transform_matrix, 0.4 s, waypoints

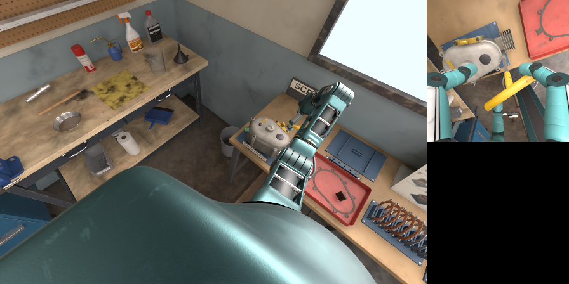R 666 116 283, 0 0 -100, -76 -65 0, 79, tips 0 -47 152, 41 24 153, -42 24 153. Base. Camera 78 50 889, 36 37 -86, 72 -69 0
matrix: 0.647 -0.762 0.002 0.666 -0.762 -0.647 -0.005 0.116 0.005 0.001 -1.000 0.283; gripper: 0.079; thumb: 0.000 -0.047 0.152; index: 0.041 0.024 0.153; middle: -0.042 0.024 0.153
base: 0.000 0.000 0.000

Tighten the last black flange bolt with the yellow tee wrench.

matrix: 0.522 -0.853 -0.001 0.666 -0.853 -0.522 -0.003 0.112 0.002 0.003 -1.000 0.282; gripper: 0.064; thumb: 0.000 -0.047 0.153; index: 0.055 0.032 0.152; middle: -0.014 0.008 0.145
